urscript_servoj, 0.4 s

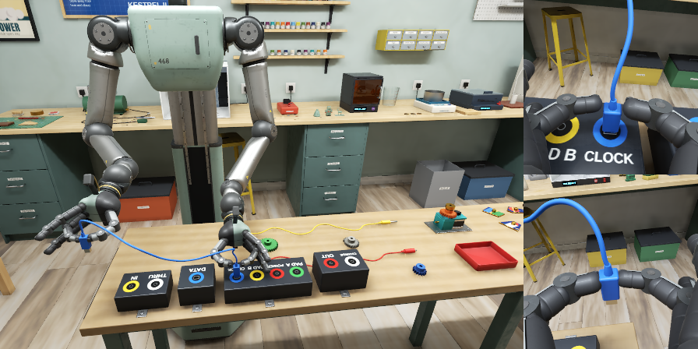R joints 7 18 -37 93 35 -20 106, 686 -181 216, 98 -6 -20, -6 -100 1, 11, tips 0 -17 128, 23 78 145, 0 12 131, -23 77 146. L joints 8 12 -43 69 38 -2 116, 667 159 93, 98 3 -20, 3 -100 0, 18, tips 0 20 128, 23 -77 145, 0 -15 131, -23 -78 145. Torso joints 873. Base. Camera 1263 157 631, -90 10 -43, 11 99 0
servoj([0.1145, 0.3191, -0.6461, 1.6267, 0.6175, -0.3490, 1.8585]) # right
rq_move(232) # right
set_thumb([0.000, -0.017, 0.128]) # right
set_index([0.023, 0.078, 0.145]) # right
set_middle([0.000, 0.012, 0.131]) # right
set_ring([-0.023, 0.077, 0.146]) # right
servoj([0.1403, 0.2160, -0.7432, 1.2028, 0.6585, -0.0328, 2.0250]) # left
rq_move(219) # left
set_thumb([0.000, 0.020, 0.128]) # left
set_index([0.023, -0.077, 0.145]) # left
set_middle([0.000, -0.015, 0.131]) # left
set_ring([-0.023, -0.078, 0.145]) # left
set_torso([0.873])
set_base([0.000, 0.000, 0.0000])

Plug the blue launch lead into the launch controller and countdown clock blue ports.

servoj([0.1148, 0.3188, -0.6460, 1.6258, 0.6174, -0.3488, 1.8587]) # right
rq_move(255) # right
set_thumb([0.000, -0.008, 0.123]) # right
set_index([0.023, 0.077, 0.145]) # right
set_middle([0.000, -0.003, 0.122]) # right
servoj([0.1357, 0.2320, -0.7400, 1.2256, 0.6400, -0.0428, 2.0320]) # left
rq_move(217) # left
set_thumb([0.000, 0.019, 0.128]) # left
set_index([0.023, -0.096, 0.135]) # left
set_middle([0.000, -0.017, 0.131]) # left
set_ring([-0.023, -0.093, 0.136]) # left
set_base([0.000, 0.000, -0.0001])
